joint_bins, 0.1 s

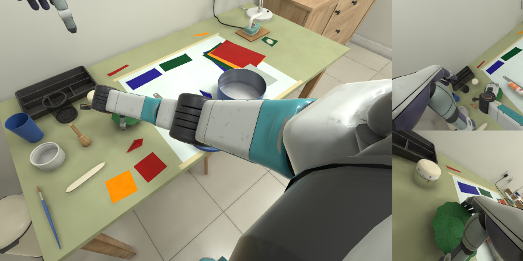R joints 48 6 -46 41 -1 -64 77, 666 -162 26, 0 0 -100, 76 -65 0, 93, tips 15 -20 117, 21 116 112, 4 115 117, -12 113 115, -29 106 95. L joints 96 8 -75 89 58 -98 74, 549 -96 470, 0 0 -100, -100 0 0, 93, tips 15 10 122, 21 -103 119, 4 -105 123, -13 -106 119, -28 -102 98. Torso joints 480. Camera 93 -46 639, 45 -37 -81, -63 -78 0

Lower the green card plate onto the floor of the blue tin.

127 135 128 147 132 115 125 255 128 128 128 128 128 128 128 128 128 128 128 128 128 128 128 128 128 128 128 128 128 128 255 128 128 128 128 128 128 128 128 128 128 128 128 128 128 128 129
